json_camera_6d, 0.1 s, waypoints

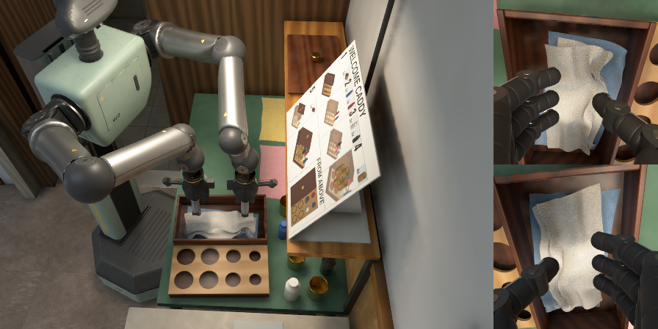R -152 127 1341, 0 62 79, 1 -79 62, 30, tips 0 -25 145, 23 23 147, 0 23 147, -23 24 146. L -6 133 1341, -1 62 78, 0 78 -62, 31, tips 0 25 145, 23 -23 147, 0 -23 146, -23 -23 147. Base. Camera 2065, 0 -62 -78
{"right": {"position": [-0.152, 0.127, 1.341], "rotation": [-1.000, -0.003, 0.009, 0.008, -0.788, 0.615], "gripper": 0.030, "thumb": [0.000, -0.025, 0.145], "index": [0.023, 0.023, 0.147], "middle": [0.000, 0.023, 0.147], "ring": [-0.023, 0.024, 0.146]}, "left": {"position": [-0.006, 0.133, 1.341], "rotation": [1.000, 0.001, 0.007, 0.004, 0.781, -0.625], "gripper": 0.031, "thumb": [0.000, 0.025, 0.145], "index": [0.023, -0.023, 0.147], "middle": [0.000, -0.023, 0.146], "ring": [-0.023, -0.023, 0.147]}, "base": [0.000, 0.000, 0.000]}

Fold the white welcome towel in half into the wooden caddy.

{"right": {"position": [-0.153, 0.129, 1.343], "rotation": [-1.000, -0.006, 0.006, 0.009, -0.778, 0.628], "gripper": 0.022, "thumb": [0.000, -0.021, 0.145], "index": [0.023, 0.019, 0.147], "middle": [0.000, 0.019, 0.147], "ring": [-0.023, 0.019, 0.146]}, "left": {"position": [-0.006, 0.134, 1.344], "rotation": [1.000, 0.001, 0.007, 0.004, 0.781, -0.625], "gripper": 0.023, "thumb": [0.000, 0.021, 0.145], "index": [0.023, -0.018, 0.147], "middle": [0.000, -0.018, 0.146], "ring": [-0.023, -0.019, 0.147]}, "base": [0.000, 0.000, 0.000]}
